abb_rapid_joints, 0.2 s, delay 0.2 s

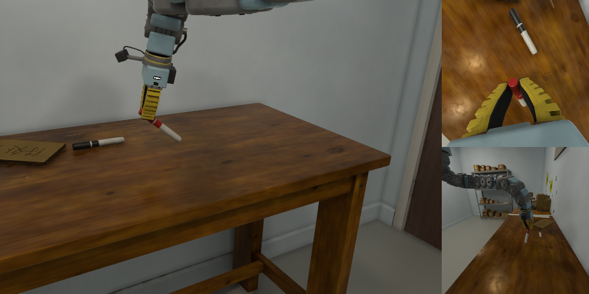R joints -35 28 30 0 17 -27 81, 804 -60 103, 17 14 -97, 95 -30 12, 14. Torso joints 218. Camera -146 342 414, 78 -52 -36, -54 -84 4
MoveAbsJ [-35.1,28.0,29.6,-0.2,16.9,-26.9,81.1], vmax, fine, tool0;
g_MoveTo 14.2;
Set_torso [217.8];

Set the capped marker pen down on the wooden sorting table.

MoveAbsJ [-46.4,23.9,28.6,3.6,8.3,-29.6,91.9], vmax, fine, tool0;
g_MoveTo 6.8;
Set_torso [215.0];
